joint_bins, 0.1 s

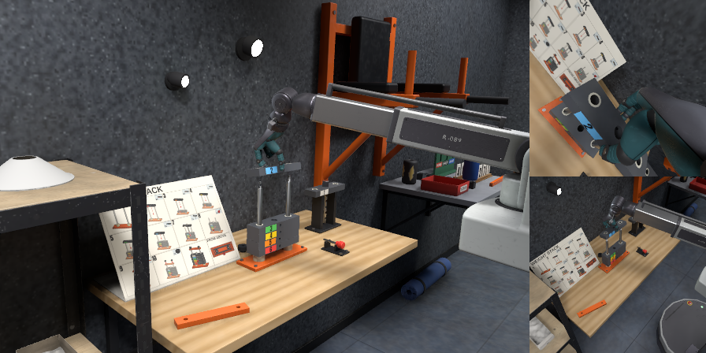R joints -28 99 204 -14 -78 7, 714 312 311, -16 -26 -95, 93 28 -23, 49, tips 17 9 123, 23 75 123, 6 71 123, -8 28 65, -17 31 56. Torso joints 700. Base. Camera -374 1196 586, 77 -60 -21, -61 -79 2

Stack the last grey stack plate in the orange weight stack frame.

128 127 126 127 130 128 92 128 128 128 128 128 128 128 128 128 128 128 128 128 128 128 128 128 128 128
